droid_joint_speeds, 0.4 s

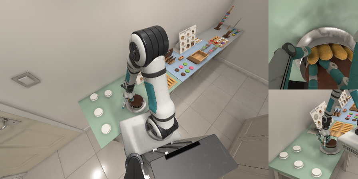R joints -12 26 137 8 15 122, 407 86 97, 3 4 -100, -46 -89 -5, 25, tips 0 -21 147, 113 -37 129, 12 16 146, -12 16 146, -113 -37 129. Torso joints 756. Base. Camera 8 166 888, 51 -17 -84, -31 -95 0

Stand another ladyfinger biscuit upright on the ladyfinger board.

[0.01, -0.14, 0.03, -0.05, 0.11, 0.04, 0.79, 0.000, -0.011, 0.000, 0.000, 0.000, 0.000, 0.007, 0.011, 0.000, -0.007, 0.010, -0.001, 0.000, 0.000, 0.000, 0.000, 0.000, 0.000, 0.000]
